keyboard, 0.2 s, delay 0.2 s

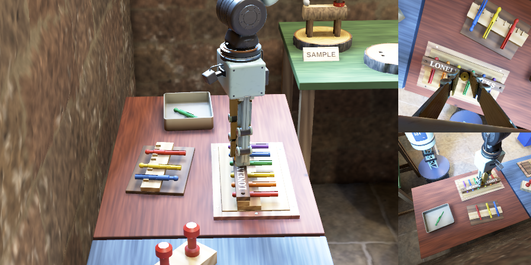R 81 758 1363, 0 100 0, -21 0 98, 35. Camera 837, -1 46 89, 100 2 0

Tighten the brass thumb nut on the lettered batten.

> e2 x13
